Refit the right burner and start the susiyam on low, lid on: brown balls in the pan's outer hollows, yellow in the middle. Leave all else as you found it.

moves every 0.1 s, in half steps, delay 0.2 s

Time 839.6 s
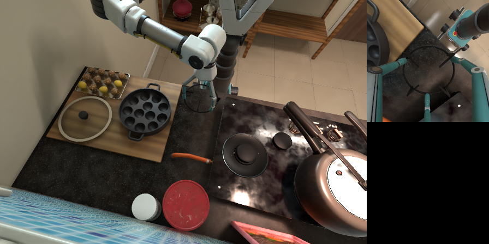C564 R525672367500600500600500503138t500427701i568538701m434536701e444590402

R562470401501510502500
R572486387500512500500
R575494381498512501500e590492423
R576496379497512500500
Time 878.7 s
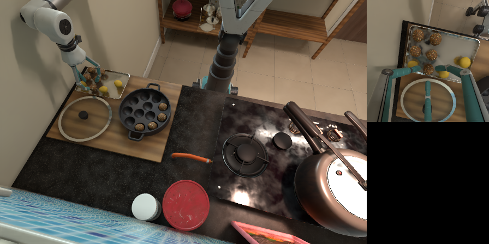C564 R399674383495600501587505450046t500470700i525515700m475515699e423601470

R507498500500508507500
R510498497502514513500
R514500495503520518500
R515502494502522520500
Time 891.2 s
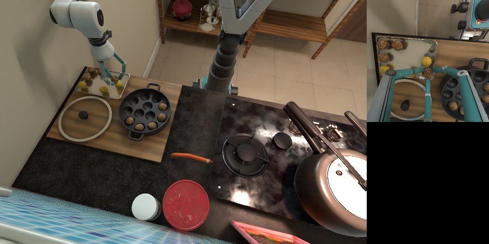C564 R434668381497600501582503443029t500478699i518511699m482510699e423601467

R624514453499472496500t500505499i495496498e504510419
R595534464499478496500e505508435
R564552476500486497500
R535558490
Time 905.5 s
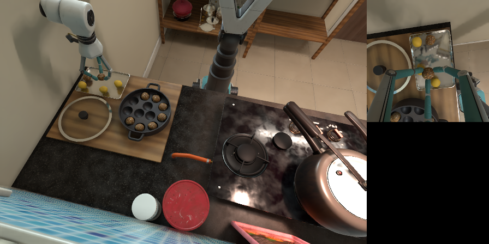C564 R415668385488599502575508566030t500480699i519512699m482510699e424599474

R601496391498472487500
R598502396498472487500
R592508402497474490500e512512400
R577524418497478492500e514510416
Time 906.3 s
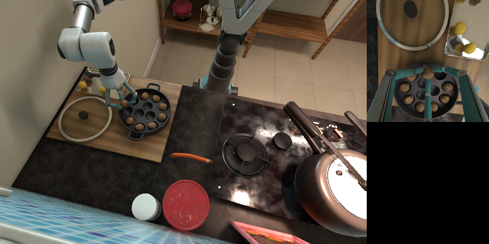C564 R444672353499600500554500584029t500480699i520511700m483511699e425604441

R504522499t500499500i499500500m500500501
R503510500i501500500m499501500
Rt500499500i502501500m499501500
Rt500498500i502501500m498501499
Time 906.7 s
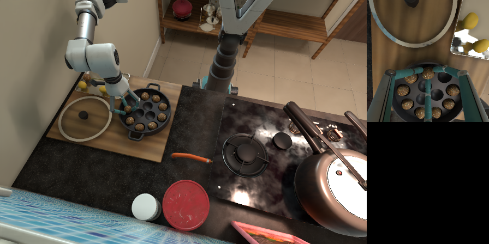C564 R445679352500600500554500584031t500478699i520511700m482511700e426606439

Rt500497500i502502500m497502500
Rt500497500m497501500
R502496503
R502494503
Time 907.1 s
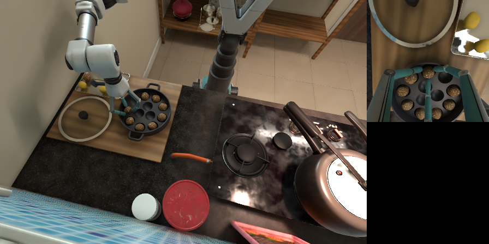C564 R445680352500600500554500584038t500475699i522513700m479513699e426606439

R502482503
R499466506t500497500i502501499m497502500
R486450515500504503500t500496500i503502499m496502500
R469444529501508504500i503501500
R442456553500516507500
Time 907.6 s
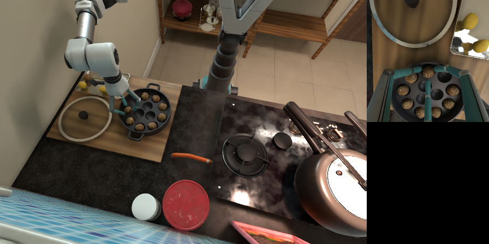C564 R445678352500600500554500584040t500474699i523513699m478513699e426606439

R421472571501522509500
R403488584501526512500
R396494589501528512500
R396496591501528512500
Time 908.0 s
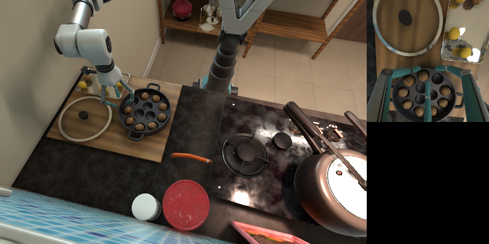C564 R435671360496600500561503579046t500471699i526514699m474515699e424603450

R396496591501528512500
R396498591501528512500
R396498591500528514500
R397498590500528514500
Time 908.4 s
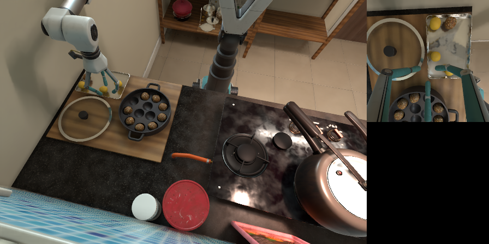C564 R419670373491600501571506570046t500471699i526514699m474515699e423602461

R401496588499526513500
R411500578498524511500e507494561
R424504566498518511500
R448512544499512508500
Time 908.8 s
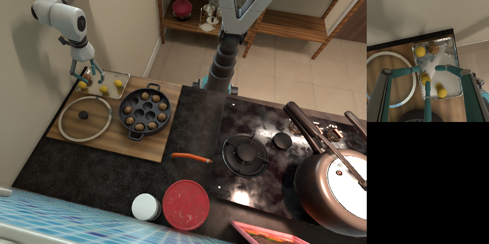C564 R402670388484599503580511558046t500471699i526514699m474515699e424599474

R470518526
R488516511
R498510504500502500500
R501502502
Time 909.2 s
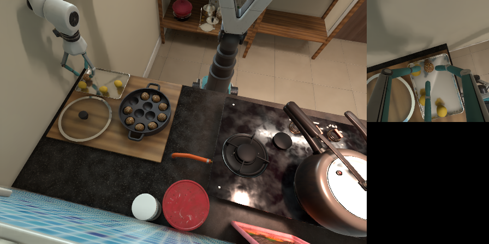C564 R391673396480598504584516551046t500471699i526514699m474515699e425599481

hold
hold
hold
hold
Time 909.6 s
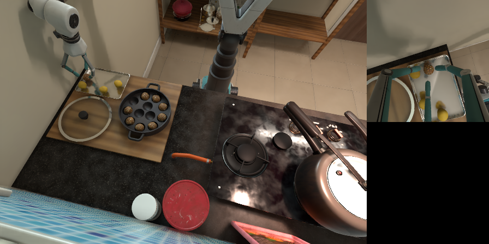C564 R390674397480598504585515551046t500471699i526514699m474515699e425599481

R502512503
R501528504
R497540507
R496538505t500502500i497499500m502499500
R498526504t500504500i496498500m504498500
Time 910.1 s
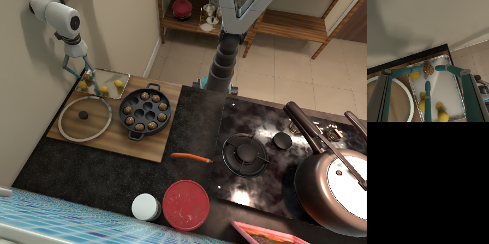C564 R390678397480598504585515551046t500471699i526514699m474515699e425599481

R500514503i496498500
Rt500504500i496498500m504498500
Rt500504500i496498500m504498500
Rt500504500i496498500m504498500
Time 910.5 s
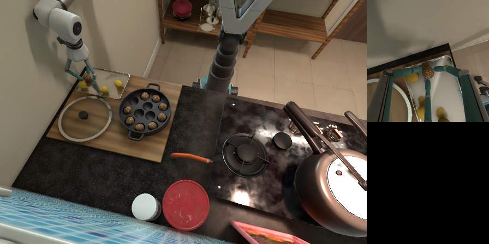C564 R389681397480598504585515551038t500475699i522512699m478513699e425599481

Rt500504500i496498500m504498500
Rt500500501i499499500m500499500
Rt500504499i494496498m506496498
Rt500505498i493496497m507496498
Rt500507498i492496498m508496498
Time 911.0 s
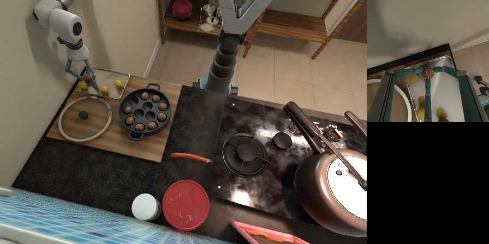C564 R389681397480598504585515551032t500477700i519511700m481511700e425599481

R503490500
R507476500
R515452497t500505499i493495498
R527428493
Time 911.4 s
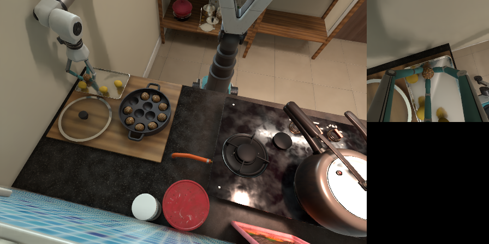C564 R389681397480598504585515551029t500479699i518511699m482511699e425599481

R546422482499504498500
R570436467498506494500
R593458451497510492500
R609478442497510490500
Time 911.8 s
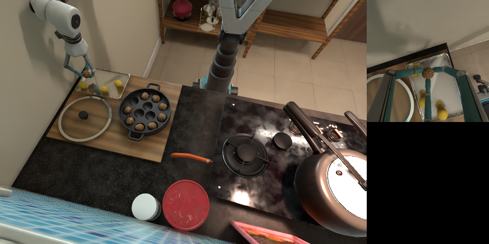C564 R394671395480598504585515550028t500479699i518510700m483510699e425598480

R617490436496512488500
R621494436496512488500
R620496434496514488500
R621496436496514488500
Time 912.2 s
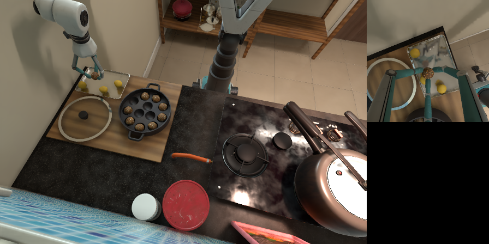C564 R411668386486599503589511545028t500479699i518510700m483510699e424600472

R620498434496514488500
R620498434496514488500
R615502438496512488500
R607512443496512488500e504508433
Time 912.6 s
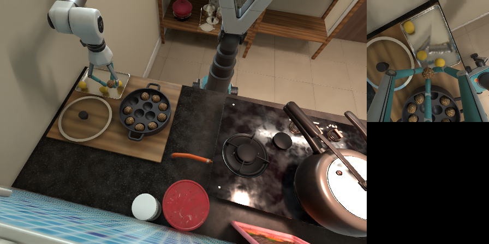C564 R430668375492600502593506537028t500479699i518510700m483510699e423602460

R586528456497508490500
R560546470498506494500
R534554483499504496500
R515552494
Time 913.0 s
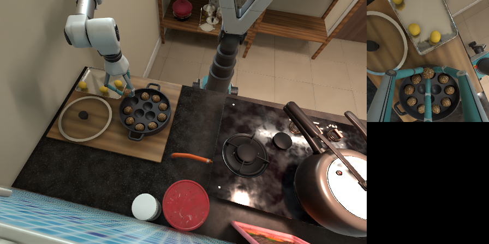C564 R447671365498600501595501531028t500480699i518510700m483510699e424603450

R507536500t500502499i496498499m503498499
R504520502t500499500i500500501m500500501
R503508500i501500500m499501500
Rt500499500i501501500m499501500
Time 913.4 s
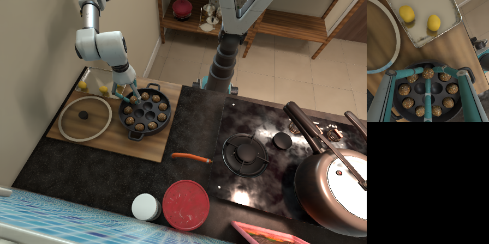C564 R450679364500600501595500530029t500479699i518510700m483510699e424605448

Rt500498500i502501499m498501499
Rt500497500i502501500m497501500
Ri502501500
Ri502501500m498501500
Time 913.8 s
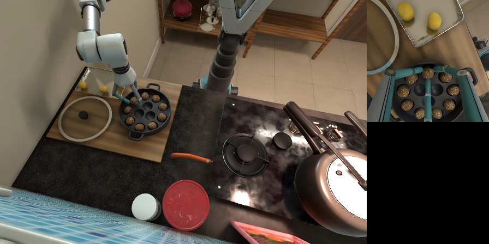C564 R450680364500600501595500530032t500477699i520511700m481511699e424605448

Rt500499500
Rm499501500
hold
hold
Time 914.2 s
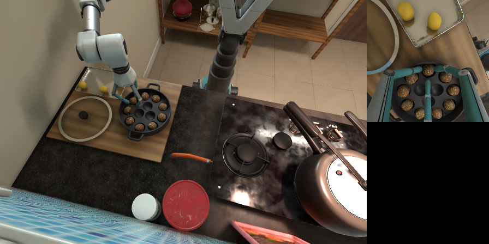C564 R450680364500600501595500530038t500475699i522513700m478512699e424605448

hold
R502482503
R499466506
R490448517
R474442533t500497500i502502500m497502500
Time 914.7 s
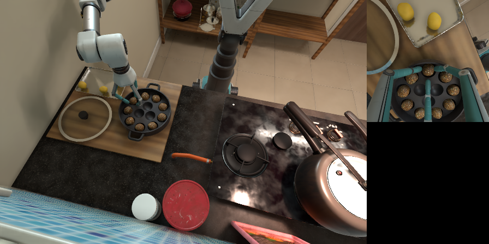C564 R450679364500600501595500530039t500474699i523513700m478513699e424605449

R451454559498502501500t500496500i503502500m496502500
R432472580500504500500
R420488594500506500500
R418494598
